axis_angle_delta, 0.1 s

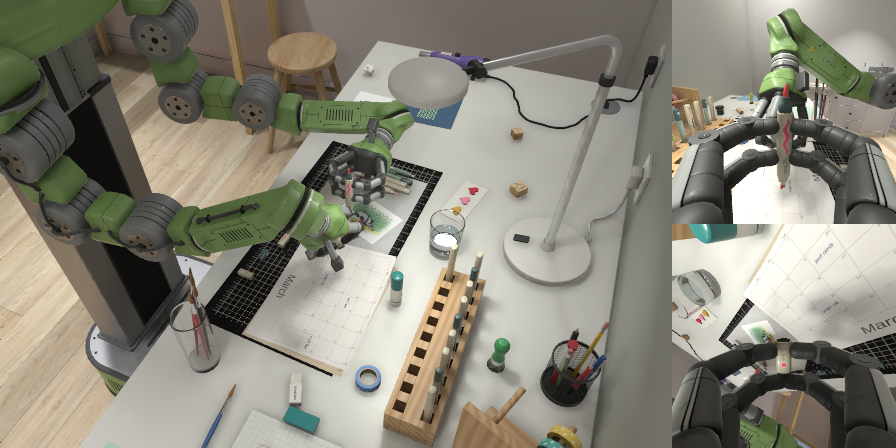R 552 1 122, 0 55 -83, -69 -60 -40, 9, tips 18 -12 130, 18 12 129, -18 5 131, -18 -5 131. L 553 60 187, 0 -100 0, -100 0 1, 8, tips 18 13 130, 18 -12 129, -18 -12 130, -18 13 130. Base. Camera 887 -674 973, -30 61 -73, 91 41 -4

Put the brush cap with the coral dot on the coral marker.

right position: 0.0 1.0 4.0; rotation: 0.78 0.42 -0.46 19.6; gripper: 0.0; thumb: 0.0 1.6 -1.1; index: 0.0 -2.3 -1.5; middle: 0.0 -2.5 -1.9; ring: 0.0 2.5 -2.0
left position: 0.0 0.0 0.0; gripper: 0.0; thumb: 0.0 -1.4 -0.9; index: 0.0 2.2 -1.6; middle: 0.0 2.2 -1.4; ring: 0.0 -2.4 -1.7
base: 0.0 0.0 0.0
